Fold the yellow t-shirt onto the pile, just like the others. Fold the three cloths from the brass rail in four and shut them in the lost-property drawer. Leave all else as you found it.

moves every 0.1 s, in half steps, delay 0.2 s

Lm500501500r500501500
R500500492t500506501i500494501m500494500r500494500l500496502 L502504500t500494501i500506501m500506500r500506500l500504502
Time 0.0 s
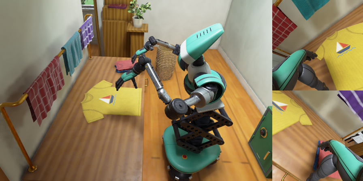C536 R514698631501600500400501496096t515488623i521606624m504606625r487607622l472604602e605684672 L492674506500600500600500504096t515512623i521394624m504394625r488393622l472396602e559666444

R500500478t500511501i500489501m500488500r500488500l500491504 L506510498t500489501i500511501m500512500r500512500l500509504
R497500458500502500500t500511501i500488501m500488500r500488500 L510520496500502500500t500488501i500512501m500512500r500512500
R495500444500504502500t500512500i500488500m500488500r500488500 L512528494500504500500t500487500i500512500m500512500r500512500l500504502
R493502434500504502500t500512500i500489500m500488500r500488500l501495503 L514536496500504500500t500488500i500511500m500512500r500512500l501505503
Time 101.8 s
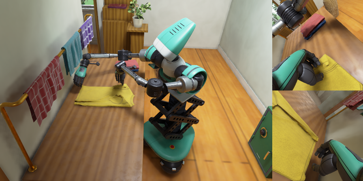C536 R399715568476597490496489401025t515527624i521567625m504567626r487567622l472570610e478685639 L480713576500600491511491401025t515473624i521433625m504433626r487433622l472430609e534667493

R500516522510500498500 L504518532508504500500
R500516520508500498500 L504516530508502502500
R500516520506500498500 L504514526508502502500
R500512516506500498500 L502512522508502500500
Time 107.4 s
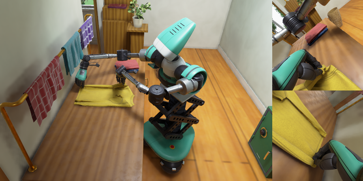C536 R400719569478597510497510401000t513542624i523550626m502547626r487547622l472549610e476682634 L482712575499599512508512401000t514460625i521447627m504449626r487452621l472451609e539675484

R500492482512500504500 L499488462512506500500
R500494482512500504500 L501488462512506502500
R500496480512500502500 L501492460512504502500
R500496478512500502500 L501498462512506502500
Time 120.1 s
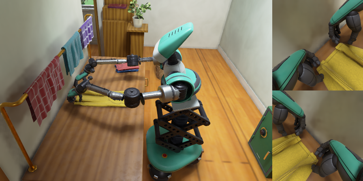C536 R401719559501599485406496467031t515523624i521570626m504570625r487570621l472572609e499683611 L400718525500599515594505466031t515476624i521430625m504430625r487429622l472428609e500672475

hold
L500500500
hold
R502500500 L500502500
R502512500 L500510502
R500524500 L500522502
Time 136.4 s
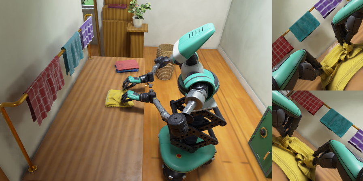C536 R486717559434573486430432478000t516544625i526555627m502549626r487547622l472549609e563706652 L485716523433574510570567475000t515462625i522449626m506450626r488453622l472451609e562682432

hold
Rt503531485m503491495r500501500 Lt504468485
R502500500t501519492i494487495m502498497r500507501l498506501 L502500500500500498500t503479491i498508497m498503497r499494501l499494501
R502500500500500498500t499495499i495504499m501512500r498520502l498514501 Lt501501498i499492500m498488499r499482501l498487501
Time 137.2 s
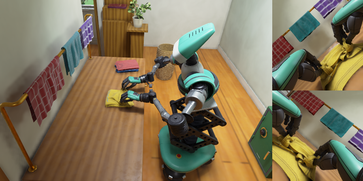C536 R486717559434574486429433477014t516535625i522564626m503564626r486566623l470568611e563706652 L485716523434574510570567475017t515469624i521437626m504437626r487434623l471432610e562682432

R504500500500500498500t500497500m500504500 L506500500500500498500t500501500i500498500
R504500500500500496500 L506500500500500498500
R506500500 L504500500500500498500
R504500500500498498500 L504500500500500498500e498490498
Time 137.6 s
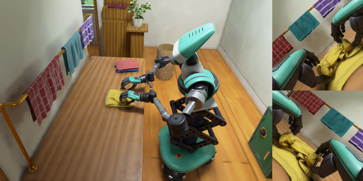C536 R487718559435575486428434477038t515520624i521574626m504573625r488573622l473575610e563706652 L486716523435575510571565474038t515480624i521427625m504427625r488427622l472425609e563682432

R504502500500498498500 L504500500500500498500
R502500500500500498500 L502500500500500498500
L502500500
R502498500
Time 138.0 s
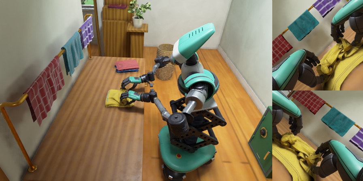C536 R488718559437576486427436477038t515521624i521574626m504573625r488573622l473575610e563706653 L487716523436576510572564474038t515479624i521427625m504427625r488427622l472424609e562680432

hold
hold
hold
hold
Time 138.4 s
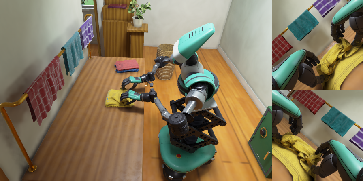C536 R488718559437577486427436477038t515521624i521574626m504573625r488573622l473575610e563706653 L487717523436576510573564474038t515479624i521427625m504427625r488427622l472424609e562680432

R500486498500500496500 L500486500500502496500
R498470498500498492500 L498470502500502492500
R496452496500498488500e474470498 L494452502500502488500
R492446496502498486500 L492446504502502486500
R488454496502498482500 L488454502502502482500
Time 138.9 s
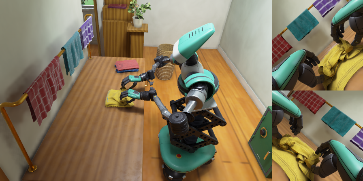C536 R488713558441580486424439476038t515521624i521574626m504573625r488573622l473575610e560703652 L487712524440580511575560474038t515479624i521427625m504427625r488427622l472424609e562677431

R484470498502496480500 L484470502500504480500
R474482498500496476500 L474480500500504476500
R464486501500496474500 L464488501502504474500
R456490501502496474500 L456490499502504474500
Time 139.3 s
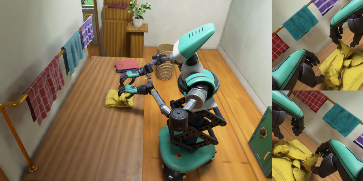C536 R485707558453587485417451474038t515521624i521573626m504573625r488573622l473575610e555698650 L484705524452587512583549472038t515479624i521427625m504427625r488427622l472424609e560671432

R450492501502496474500 L450494499502504474500
R446494501500496474500 L444494499502504474500e468474526
R442494501500496472500 L442496499502504474500
R442496501502496474500 L442496499502504474500
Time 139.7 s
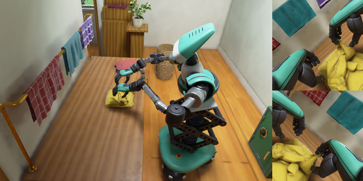C536 R476705558471594484410468471038t515521624i521573626m504573625r488573622l473575610e548694646 L475704524470594514589533470038t515479624i521427625m504427625r488427622l472424609e555667436

R444498499502496476500e467474462 L444498499502504474500
R446506499500496480500 L444504499502502478500
R446512501500498482500 L446512501500502484500
R448522503500498484500 L450524501500502486500
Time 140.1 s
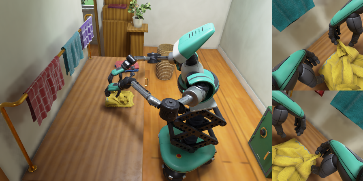C536 R464705558489598484407484468038t515521624i521573626m504573625r488573622l473575610e541689638 L463704524488598515593517467038t515479624i521427625m504427625r488427622l472424609e548664444

R452524501500498488500 L452526499500502488500
R460524501500498492500 L460524499500500490500
R472518500502500494500 L472518500500500492500
R486510500500500496500 L486508500
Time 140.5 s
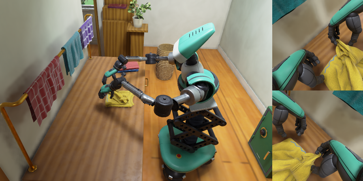C536 R455710558499599484406493467038t515521624i521573626m504573625r488573622l473575610e537688631 L454709524498599515594507466038t515479624i521427625m504427625r488427622l472424609e542666452

R496502500
hold
hold
L500500500
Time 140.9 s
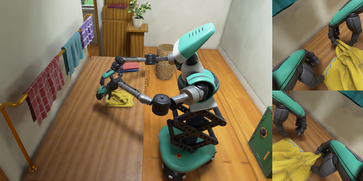C536 R453712558501599484406495466038t515521624i521573626m504573625r488573622l473575610e537688629 L452710524500599515594506466038t515479624i521427625m504427625r488427622l472424609e540667454

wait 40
R508492500500500502500
R516484500500500504500
R526476502500502506500
R532472502500502506500
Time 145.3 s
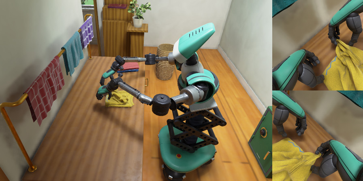C536 R454711558500599484406494467038t515521624i521573626m504573625r488573622l473575610e537688630 L452710524500599515594506466038t515479624i521427625m504427625r488427622l472424609e540667454

R538472501500502506500
R542474501500500506500
R544482501500500508500
R544490503500500508500e516500534
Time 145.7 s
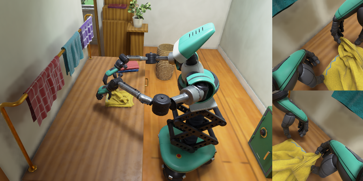C536 R460706558495599484406490468038t515521624i521573626m504573625r488573622l473575610e540688635 L452710524500599515594506466038t515479624i521427625m504427625r488427622l472424609e540667454

R548498501500502508500
R548502501500502508500
R552508499500502508500
R552510501500500508500
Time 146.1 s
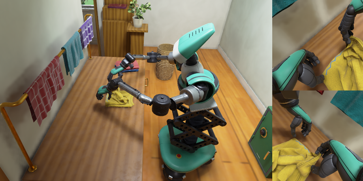C536 R470704559489598484406484469038t515521624i521573626m504573625r488573622l473575610e543689642 L452710524500599515594506466038t515479624i521427625m504427625r488427622l472424609e540667454

R550512501500500508500
R548512501498500508500
R546516501498502506500
R544518501500502504500
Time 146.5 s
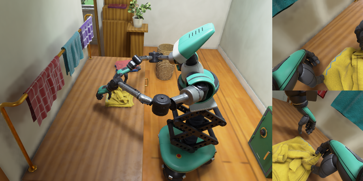C536 R479706559482597484407478469038t515521624i521573626m504573625r488573622l473575610e548692647 L452710524500599515594506466038t515479624i521427625m504427625r488427622l472424609e540667454

R540522501
R538528501
R536530501
R532530502
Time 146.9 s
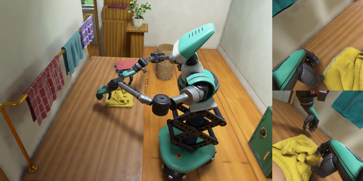C536 R488710559480597484408476470038t515521624i521573626m504573625r488573622l473575610e553694650 L452710524500599515594506466038t515479624i521427625m504427625r488427622l472424609e540667454

R526524502e516502512
R518518502e512500510
R510510500e506498506
Re502502502
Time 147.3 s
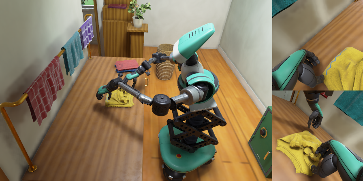C536 R494716559480597484408476470038t515521624i521573626m504573625r488573622l473575610e556695653 L452710524500599515594506466038t515479624i521427625m504427625r488427622l472424609e540667454

hold
hold
hold
hold
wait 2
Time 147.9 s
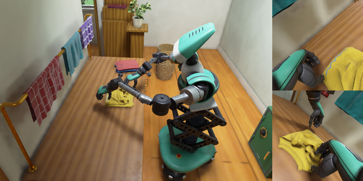C536 R495717559480597484408476470038t515521624i521573626m504573625r488573622l473575610e556695653 L452710524500599515594506466038t515479624i521427625m504427625r488427622l472424609e540667454

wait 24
Ri500511500r500511500
Ri500513500r500512501
Rr500512501
Ri500505500r500511499
Ri500503501r500509499
hold
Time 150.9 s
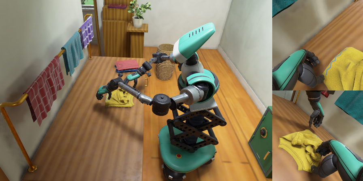C536 R495717559480597484408476470044t515520624i521586626m504573625r488587623l473575610e556695653 L452710524500599515594506466038t515479624i521427625m504427625r488427622l472424609e540667454

Ri500503500
Ri500504500
hold
Ri500503500
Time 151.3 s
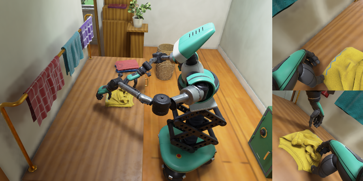C536 R495717559480597484408476470046t515520624i521591626m504573625r488594622l473575610e556695653 L452710524500599515594506466038t515479624i521427625m504427625r488427622l472424609e540667454

Ri500503500
Ri500503500
Ri500503500
R500498500i500503500
R500492500i500504499
R500486500i500505499
R500480500500498498500
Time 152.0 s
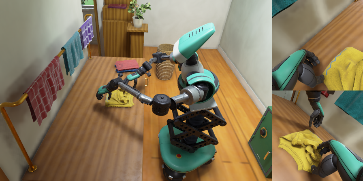C536 R495716559480597484408476470050t515520624i521598626m504573625r488594622l473575610e556695653 L452710524500599515594506466038t515479624i521427625m504427625r488427622l472424609e540667454

R500476500
R498472500500500496500
R498474500500500496500
R498478500
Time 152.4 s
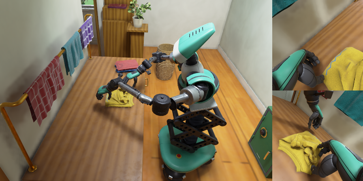C536 R495712559482597484407477470052t515520624i521602625m504573625r488594622l473575610e555694652 L452710524500599515594506466038t515479624i521427625m504427625r488427622l472424609e540667454

R498484500
hold
hold
hold
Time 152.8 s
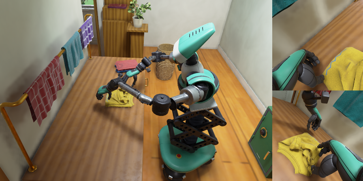C536 R494709559483597484407478469052t515520624i521602625m504573625r488594622l473575610e553692652 L452710524500599515594506466038t515479624i521427625m504427625r488427622l472424609e540667454

R490496500500500498500t500499500m500499500 Lt500499500i500501500m500501500l500501500
R478492500500500496500t500501500i500495500r500494500l500499500 L500500500t500496500i500502500
R462486501500500494500i500490500r500489500 L500502500500498498500t499500500i500501500m499500500
R452486499500500494500i500489499r500489500 L500502500500496496500t499500500m500501500
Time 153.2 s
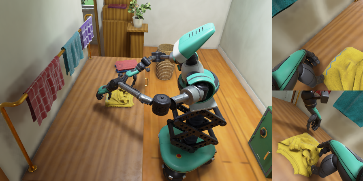C536 R492708559484597484407480469051t515520624i521600626m504573625r488593622l473575610e552692651 L452710524500599515594506466035t515478624i521428625m504428625r488427622l472425609e540667454

R446486501500502494500i500490499r500489500 L502502502500496496500t500501500
R444490499500502494500i500489500r500488500 L502502502500496496500
R442492501500502492500t500498500i500487500r500495500 L500504502500496496500
R444494499500500492500i500487500r500495499e476486474 L500504500500496496500m500499500
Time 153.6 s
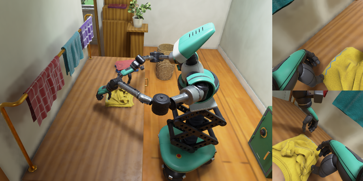C536 R482706559489598484406484470043t515521624i521585625m504572625r488577622l473574610e548691646 L452711525502599515595503468035t515478624i521428625m504429625r488427622l472425609e540667455

R446494499500500494500t500502500i499500500m500499500 L500504500500496496500
R448498499500502494500t501513498i500499500m500496500r500498500 L502504500
R448502499500502492500t500501500i500496500m500500501 L502504502502498498500
R450508499500502492500t500506499i500492500m500499500 L502506502
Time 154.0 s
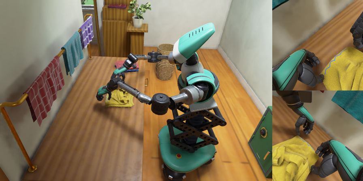C536 R471705559494599484405490470035t515524624i521578625m504571625r488573621l473574610e543689640 L452712525504599515596501471035t515478624i521428625m504428625r488427622l472425609e539667456

R452518499500502492500t499494501i500496500m500502500 L500506502
R454528499500502492500 L500506502
R456534499502502492500i500501500 L502506502
R462538499502502492500 L502506502
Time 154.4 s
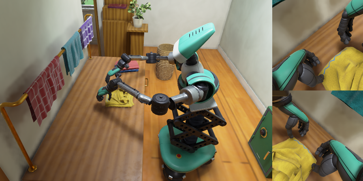C536 R461708559501599484404496471033t515523624i521571625m504572625r488573622l473574610e539688634 L452713525505599516596500471035t515478624i521428625m504428625r488427622l472425609e539668456

R470534498500502494500 L502506500
R480526498 L500504500e498494502
R490512500500500498500
R496504502
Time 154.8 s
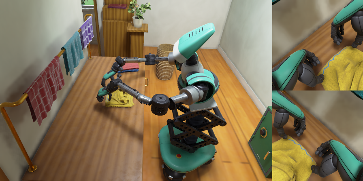C536 R454715559505599484404501472035t515521624i521572625m504572625r488573622l473574610e537689628 L453715525505599516596500471035t515478624i521428625m504428625r488427622l472425609e539668456

hold
hold
R504514498 L504514500
R506528500 L506528500
R506536500 L506536500
